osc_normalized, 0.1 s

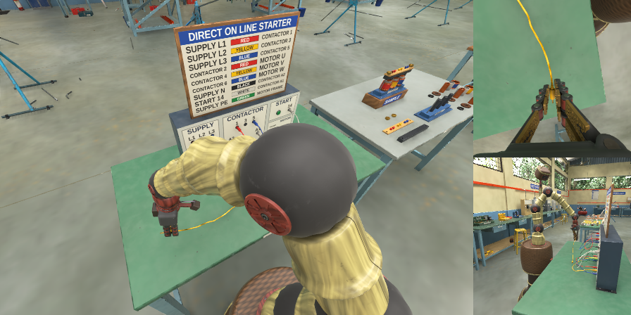R 433 232 97, 5 15 -99, -96 29 -1, 12. Base. Head -25 46. Camera 48 159 803, 62 -30 -72, -43 -90 0

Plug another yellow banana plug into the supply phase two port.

[-0.129, 0.053, 0.096, -0.002, -0.007, -0.068, 0.91, 0.000, 0.000, 0.000, 0.000, 0.000]
